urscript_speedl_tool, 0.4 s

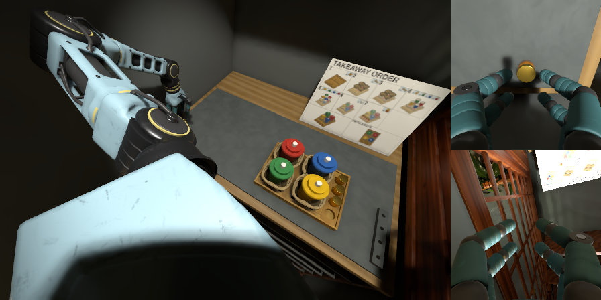R 517 297 42, 71 15 69, -66 -21 72, 25, tips 18 -21 131, 19 21 131, -19 20 131, -19 -21 131. L -212 533 565, 0 100 0, -57 0 -82, 33, tips 18 25 130, 19 -25 131, -19 -25 130, -19 25 131. Base. Head 59 56. Camera 1476, 0 83 56, 100 0 0

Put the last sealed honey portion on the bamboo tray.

speedl(in_tool([0.000, 0.000, 0.000, 0.00, 0.00, 0.00]), a=5) # right
rq_move(198) # right
set_thumb([0.000, 0.000, 0.000]) # right
set_index([0.000, 0.000, 0.000]) # right
set_middle([0.000, 0.000, 0.000]) # right
set_ring([0.000, 0.000, 0.000]) # right
speedl(in_tool([0.000, 0.003, 0.067, 0.00, 0.00, 0.02]), a=5) # left
rq_move(180) # left
set_thumb([0.000, 0.000, 0.000]) # left
set_index([0.000, 0.000, 0.000]) # left
set_middle([0.000, 0.000, 0.000]) # left
set_ring([0.000, 0.000, 0.000]) # left
set_base([0.000, 0.000, 0.000])
set_head([0.00, 0.00])
